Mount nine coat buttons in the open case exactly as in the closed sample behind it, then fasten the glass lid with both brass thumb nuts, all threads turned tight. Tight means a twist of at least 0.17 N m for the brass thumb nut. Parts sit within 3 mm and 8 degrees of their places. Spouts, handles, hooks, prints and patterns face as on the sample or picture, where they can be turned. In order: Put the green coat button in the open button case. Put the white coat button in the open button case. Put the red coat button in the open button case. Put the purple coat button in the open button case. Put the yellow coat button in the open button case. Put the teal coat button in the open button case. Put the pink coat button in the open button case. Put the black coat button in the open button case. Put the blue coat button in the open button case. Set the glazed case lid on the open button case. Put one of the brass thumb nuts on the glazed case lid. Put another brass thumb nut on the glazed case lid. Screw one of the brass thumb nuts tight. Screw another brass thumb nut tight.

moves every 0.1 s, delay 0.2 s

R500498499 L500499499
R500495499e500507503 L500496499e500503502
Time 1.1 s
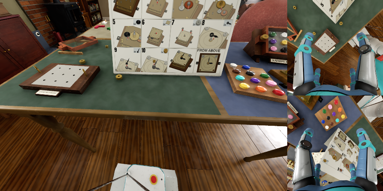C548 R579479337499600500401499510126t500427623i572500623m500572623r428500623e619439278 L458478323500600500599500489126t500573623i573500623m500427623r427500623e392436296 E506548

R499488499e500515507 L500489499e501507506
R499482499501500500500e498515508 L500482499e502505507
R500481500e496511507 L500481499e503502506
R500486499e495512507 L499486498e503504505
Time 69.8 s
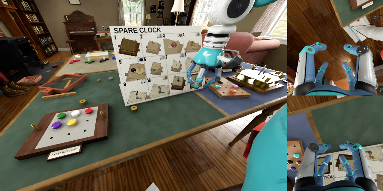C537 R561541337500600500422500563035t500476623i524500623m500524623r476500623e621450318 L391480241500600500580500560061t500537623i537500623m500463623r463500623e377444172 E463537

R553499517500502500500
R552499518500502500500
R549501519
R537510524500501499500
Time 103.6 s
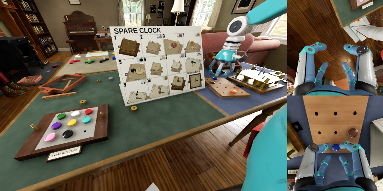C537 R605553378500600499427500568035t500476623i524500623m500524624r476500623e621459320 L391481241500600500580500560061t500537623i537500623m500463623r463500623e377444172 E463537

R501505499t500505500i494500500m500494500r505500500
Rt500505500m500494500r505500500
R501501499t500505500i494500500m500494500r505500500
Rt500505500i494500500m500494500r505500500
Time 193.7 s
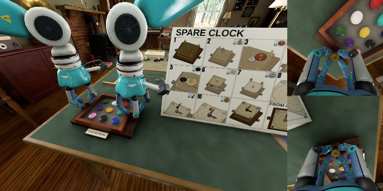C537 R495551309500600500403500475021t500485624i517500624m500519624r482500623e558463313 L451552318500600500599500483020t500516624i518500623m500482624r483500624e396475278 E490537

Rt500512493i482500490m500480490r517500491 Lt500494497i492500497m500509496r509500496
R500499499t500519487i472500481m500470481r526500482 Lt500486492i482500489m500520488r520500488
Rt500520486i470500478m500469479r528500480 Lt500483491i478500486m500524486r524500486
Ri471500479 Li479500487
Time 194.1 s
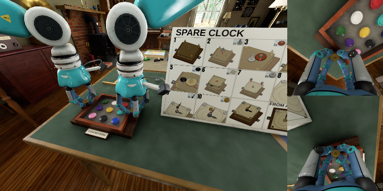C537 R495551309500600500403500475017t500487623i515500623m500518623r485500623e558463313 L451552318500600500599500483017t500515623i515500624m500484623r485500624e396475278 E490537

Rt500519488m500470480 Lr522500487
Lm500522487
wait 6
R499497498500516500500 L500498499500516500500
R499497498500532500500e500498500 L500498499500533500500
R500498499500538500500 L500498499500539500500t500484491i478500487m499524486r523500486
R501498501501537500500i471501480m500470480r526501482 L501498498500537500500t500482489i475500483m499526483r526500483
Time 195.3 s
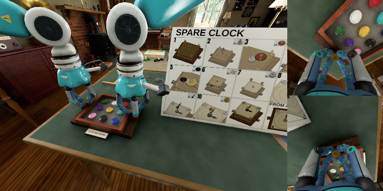C537 R494551308500600500400500491016t500488622i514500623m500517623r485500622e558463313 L451552318500600500595500468016t500514623i515500623m500484623r485500623e396475278 E490537

R501497502501525500500e501497500 L501498497500524500500t500480488i472500481m499529481r528500481
Ri471501480r526501483 L500498497500510500500t500480488i468500479m500531479
Ri471501480r526501483 Lt500484490r523500484
Ri471501480r526501482 Li468500478
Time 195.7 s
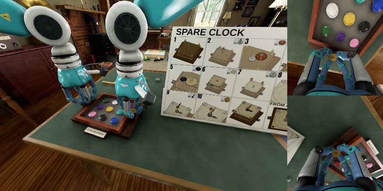C537 R494551308500600500405500531016t500488622i515500623m500517623r485500622e558463313 L452552319500600501574500432015t500510621i518500624m500482624r490500622e396474278 E490537

Ri471501480r526501482 L500499497
Rt500510495i484501492m500483492r514501493 Lt500492495i482500491m500518491r512500493
R501497502t500501500i499500500m500499500r501500500 L500498497t500499500i499500500m500501500r501500500
Rt500499500i501500500m500501500r499500500 Lt500502500i501500500m500499500r499500500
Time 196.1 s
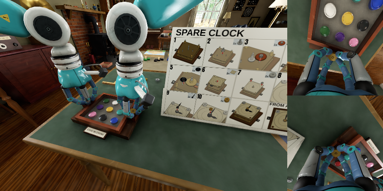C537 R494551308500600500405500531016t500488623i515500623m500517623r485500622e558463313 L452552319500600501573501432015t500510621i519500624m500482624r490500622e396474278 E490537

Rt500497500i502500500m500502500r497500500 Lt500503500i502500500m500498500r497500500
R500497501t500496499i502500499m500502499r496500499 L500498499t500504499i503500499m500498499r496500499
R500497500t500491500i506500499m500507499r492500500 L500497499t500509500i506500499m500494499r490500500
R501493499t500483500i516500498m500515499r484500501 L500493499t500517501i514500498m500486498r482500501
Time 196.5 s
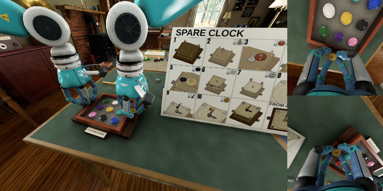C537 R494550308500600500405500533023t500484623i519500624m500521624r483500622e558463313 L451552318500600500573500431021t500513622i522500624m500479624r487500622e396474278 E490537

R501486499t500481500i520500498m500516500r483500501 L500486499t500520501i515500499m500484499r479500501
R503475497i514500500m500511500 L498475496t500515501i510500500m500489500
R509465493i506500500 L495464490r490500500
R516461488t500498500i501500501 L490461483
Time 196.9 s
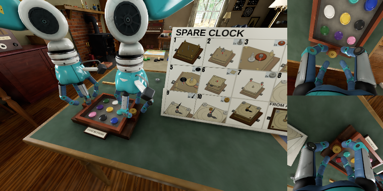C537 R495545308500600500406500533056t500465623i536500622m500535623r467500623e560459313 L451546318500600500573500431055t500533623i535500623m500465623r468500623e395471277 E490537

R523465483r498500500e521470498 L484465476t500502500
R524473483e520476497 L483473475
R518483486 L488482481
R510491492 L494490489
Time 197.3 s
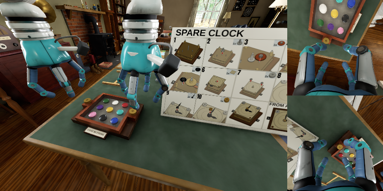C537 R503530302499600501406499533060t500463623i537500623m500537623r464500623e569447312 L445532309500600501573500431060t500537623i536500623m500464623r464500623e385462271 E490537

R504495497
R501498499 L499499499
hold
hold
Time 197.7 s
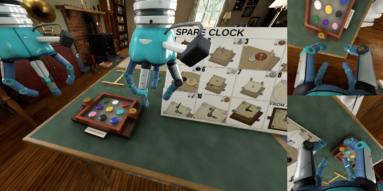C537 R506528300500600500406500533060t500463623i537500623m500537623r463500623e572445312 L443529306500600501573500431060t500537623i536500623m500464623r464500623e383460269 E490537

hold
hold
R500500499
hold
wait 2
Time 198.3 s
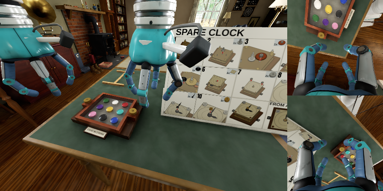C537 R506528300500600500406500533060t500463623i537500623m500537623r463500623e572445312 L443530307500600500573500431060t500537623i536500623m500464623r464500623e383460269 E490537

hold
hold
hold
hold
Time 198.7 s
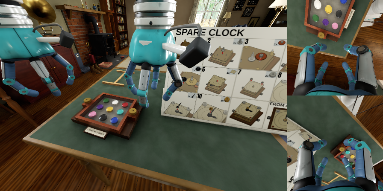C537 R506528300500600500406500533060t500463623i537500623m500537623r463500623e572445312 L443530307500600500573500431060t500537623i536500623m500464623r464500623e383460269 E490537

hold
hold
hold
hold
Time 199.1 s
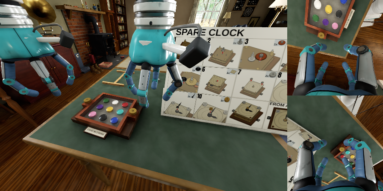C537 R506528300500600500406500533060t500463623i537500623m500537623r463500623e572445312 L443530307500600500573500431060t500537623i536500623m500464623r464500623e383460269 E490537

done
